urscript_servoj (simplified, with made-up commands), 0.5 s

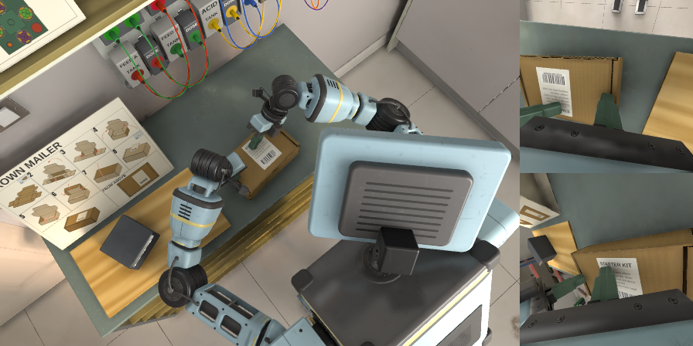R joints 106 18 -58 76 93 -82 -132, 593 -1 87, -5 61 -79, 5 -79 -62, 0. L joints 108 27 -60 92 -95 100 -123, 548 99 83, -1 -26 -97, 8 96 -26, 0. Torso joints 322. Base. Camera 219 204 1165, 26 -15 -95, -61 -79 -4
right: servoj([1.8431, 0.3167, -1.0187, 1.3263, 1.6217, -1.4348, -2.3014])
right: rq_move(255)
left: servoj([1.8781, 0.4784, -1.0471, 1.6129, -1.6620, 1.7484, -2.1516])
left: rq_move(255)
set_torso([0.322])
set_base([0.000, 0.000, 0.0000])

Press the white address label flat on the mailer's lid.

right: servoj([1.8527, 0.2891, -1.0181, 1.3139, 1.6218, -1.4354, -2.2864])
left: servoj([1.8763, 0.4753, -1.0474, 1.6092, -1.6525, 1.7473, -2.1564])
set_base([0.000, 0.000, -0.0001])
